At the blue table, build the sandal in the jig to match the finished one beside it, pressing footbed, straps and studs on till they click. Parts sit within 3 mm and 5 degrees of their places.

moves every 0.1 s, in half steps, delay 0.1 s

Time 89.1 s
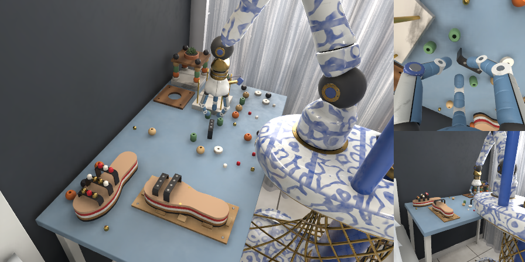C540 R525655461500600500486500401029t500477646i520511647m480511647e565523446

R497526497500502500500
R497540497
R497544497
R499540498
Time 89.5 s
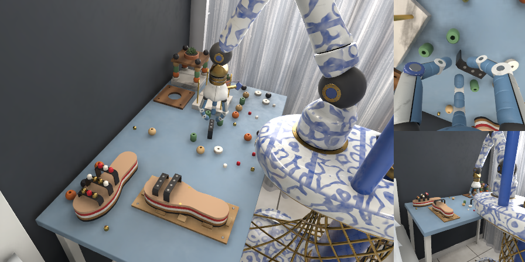C540 R525661461500600500485500401029t500477646i520511647m480511647e562525447

R499532498
R500518500
R500506500
hold
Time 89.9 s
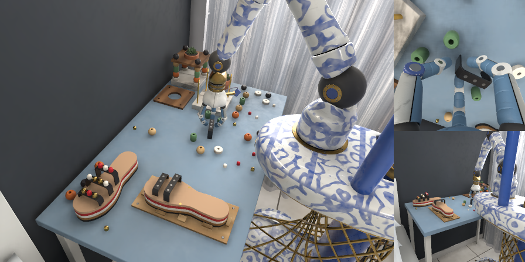C540 R525667461500600500485500401029t500477646i520511647m480511647e557530449

Rt500502501i497498500m503499500
Rt500504501i495497500m504498500
Rt500504500m505498500
Rt500506500i495497500m505497500
Rt500506500i495497500m505497500
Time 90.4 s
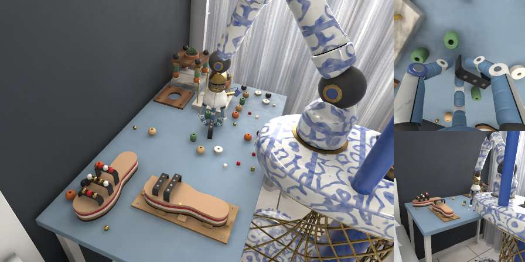C540 R525667461500600500485500401022t500481647i516509647m483510647e557530449

Rt500505500i495497500m505497500
Rt500506500i495497500m505497500
Rt500506500i495497500m505497500
Rt500506500i495497500m505497500
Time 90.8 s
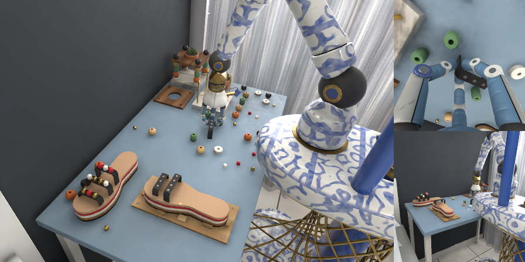C540 R525667461500600500485500401009t500487647i510506647m489506647e557530449

Rt500502498i497498498m503498498
Rt500505496i493496495m506496495
Rt500509495i490493493m509493493
Rt500510495i491493494
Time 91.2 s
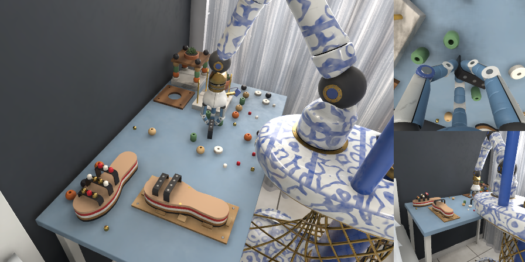C540 R525667461500600500485500401003t500489647i507505647m492505646e557530449

hold
hold
R500486500
R498472494
